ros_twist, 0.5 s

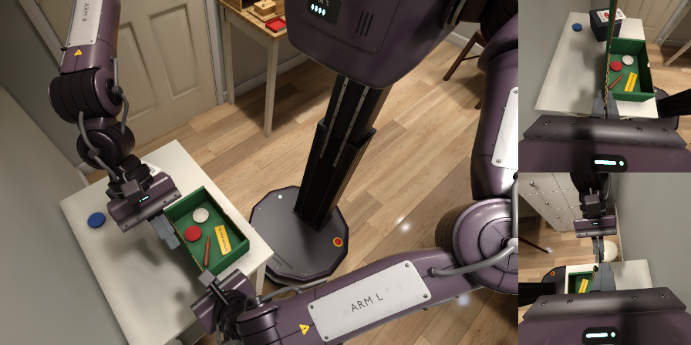R 541 -25 282, 8 61 -79, 99 -13 0, 0. L 532 45 155, -9 -70 -71, -99 13 0, 3. Base. Camera 581 218 801, -43 -37 -83, -68 73 3

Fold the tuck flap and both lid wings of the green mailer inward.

right_twist: {linear: {x: -0.027, y: 0.003, z: 0.000}, angular: {x: 0.00, y: 0.00, z: 0.00}}
right_gripper: {position: 0.000}
left_twist: {linear: {x: -0.001, y: -0.001, z: 0.000}, angular: {x: 0.00, y: 0.00, z: 0.00}}
left_gripper: {position: 0.000}
cmd_vel: {linear: {x: 0.000, y: 0.000}, angular: {z: 0.000}}
